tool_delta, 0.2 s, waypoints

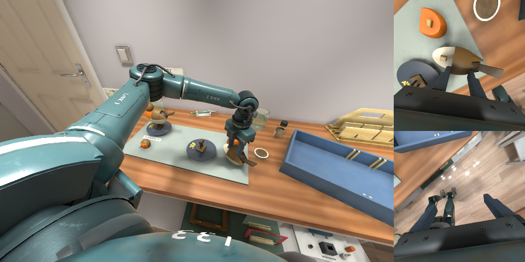R 454 171 -15, 0 100 0, 81 0 -59, 110. L 158 397 380, 1 100 -1, 47 -1 -88, 40. Base. Head 36 39. Camera 490, 0 62 78, 100 0 0

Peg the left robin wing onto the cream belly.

R500500500 L501499500500500500515 B500500500
